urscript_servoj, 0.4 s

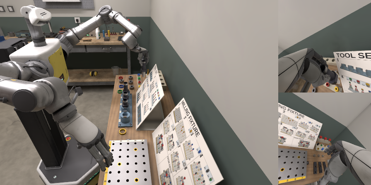R joints 46 133 -61 108 -81 43 -141, 413 -618 294, 0 0 -100, 81 -59 0, 104, tips 9 -10 133, 25 112 135, 7 113 135, -11 113 131. L joints 112 49 -100 93 -105 86 -72, 666 149 270, 8 6 -99, -75 -65 -10, 22, tips 16 -32 134, 25 -70 135, 6 -72 136, -11 -65 132. Torso joints 687. Base. Camera 524 -953 735, 8 83 -55, 100 -10 0
servoj([0.7955, 2.3259, -1.0669, 1.8924, -1.4217, 0.7582, -2.4666]) # right
rq_move(0) # right
set_thumb([0.009, -0.010, 0.133]) # right
set_index([0.025, 0.112, 0.135]) # right
set_middle([0.007, 0.113, 0.135]) # right
set_ring([-0.011, 0.113, 0.131]) # right
servoj([1.9593, 0.8471, -1.7509, 1.6301, -1.8312, 1.4978, -1.2614]) # left
rq_move(200) # left
set_thumb([0.016, -0.032, 0.134]) # left
set_index([0.025, -0.070, 0.135]) # left
set_middle([0.006, -0.072, 0.136]) # left
set_ring([-0.011, -0.065, 0.132]) # left
set_torso([0.687])
set_base([0.000, 0.000, 0.0000])

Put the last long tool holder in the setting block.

servoj([0.7955, 2.3267, -1.0676, 1.8941, -1.4228, 0.7564, -2.4649]) # right
servoj([2.0152, 0.6865, -1.6987, 1.6827, -1.7456, 1.6115, -1.0812]) # left
rq_move(237) # left
set_thumb([0.018, -0.066, 0.119]) # left
set_index([0.022, -0.050, 0.128]) # left
set_middle([0.006, -0.057, 0.131]) # left
set_base([0.000, 0.000, 0.0001])
